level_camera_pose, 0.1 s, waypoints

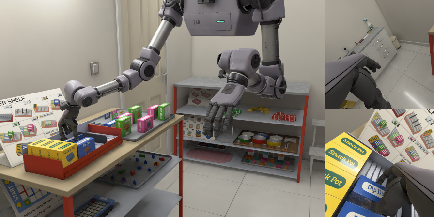R -405 452 1268, 27 96 -11, -81 28 51, 25, tips 14 19 124, 23 73 126, 5 45 63, -12 43 56, -28 40 51. L 171 289 898, 0 100 0, 72 0 70, 96, tips 15 12 123, 26 -105 124, 5 -106 125, -16 -106 122, -40 -102 103. Base. Camera 558, 0 25 97, 100 1 0
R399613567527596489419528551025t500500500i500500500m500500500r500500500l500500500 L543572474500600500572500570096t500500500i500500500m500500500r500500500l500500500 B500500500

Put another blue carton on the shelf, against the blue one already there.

R399613567527596490419528551028t501497500i500503500r500499501l500500501
